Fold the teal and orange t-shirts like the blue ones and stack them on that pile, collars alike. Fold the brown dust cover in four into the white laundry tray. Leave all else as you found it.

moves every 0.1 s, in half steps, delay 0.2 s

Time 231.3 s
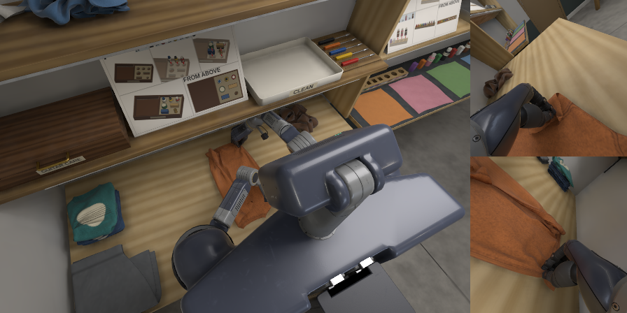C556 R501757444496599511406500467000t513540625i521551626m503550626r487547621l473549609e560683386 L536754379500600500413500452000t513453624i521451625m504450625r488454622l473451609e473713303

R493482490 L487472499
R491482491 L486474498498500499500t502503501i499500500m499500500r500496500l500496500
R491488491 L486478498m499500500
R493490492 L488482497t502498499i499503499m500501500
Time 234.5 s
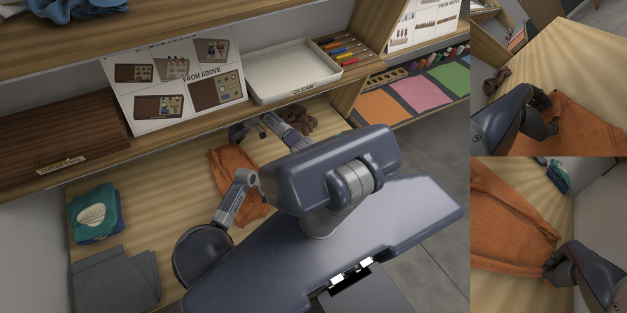C556 R498752442496599512406500467000t513540625i521551626m503550626r487547621l473549609e563687384 L534756378500600500413500451036t515478624i521428626m504428625r488427622l472426609e472714301

L504502502t500495500i500506500m500505500r500505500l500506500
L505500503t500495500i500506500r500505500
L506500501t500495500i500506500m500505500r500505500l501505500
L504500500t500496500i500506500m500505500r500505500l501505500
L504498500t500496500i500506500m500505500r500505500l500505500
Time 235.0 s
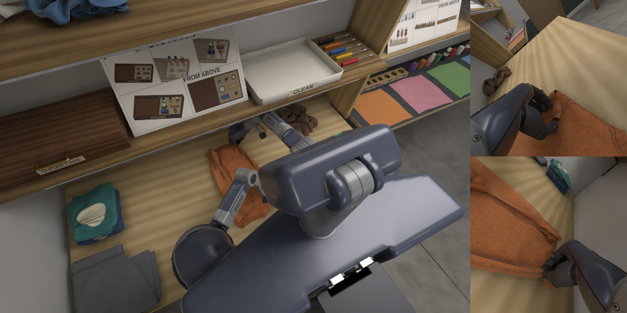C556 R498752442496599512406500467000t513540625i521551626m503550626r487547621l473549609e563687384 L535757379500600500413500451027t515474624i521433626m504432625r488432622l472431609e473713302

L506498501t500496500i500507500m500505500r500505500l500504500
L506500501t500496500i500507499m500505500r500505500l500504500
L504500500t500496500i500507499m500505500r500505500l500504500
L504498500t500496500i500506500m500505500r500505500l500504500
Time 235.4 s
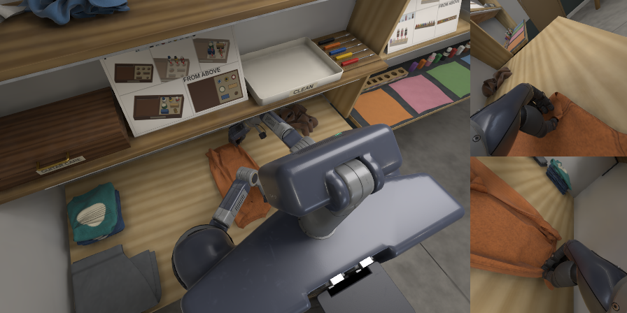C556 R498752442496599512406500467000t513540625i521551626m503550626r487547621l473549609e563687384 L536757379500600500413500451016t515470624i521440626m504438625r488438622l472437609e473713303

L504498500t500495500i500505500m500505500r500505500l500504500
L504498500t500495500i500506500m500505500r500505500l500504500
Lt500495500i500506499m500505500r500505500l500504500
L501500498t500494500m500505500r500506500l500504500
